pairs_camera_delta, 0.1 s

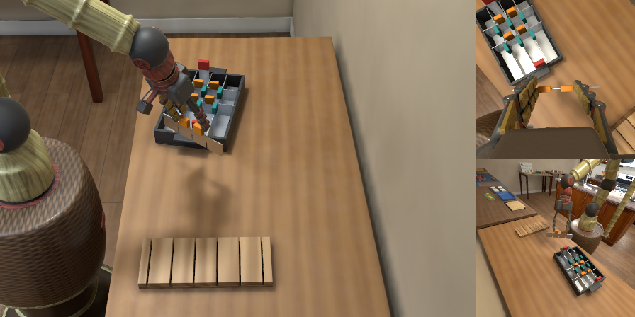R -112 -97 1412, 24 44 87, 79 43 -43, 70. Camera 1121, -1 -70 -72

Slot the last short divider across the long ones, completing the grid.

position x=-1 y=-37 z=+38 rotation rx=+1.0 ry=-7.0 rz=-6.9 grip=-13
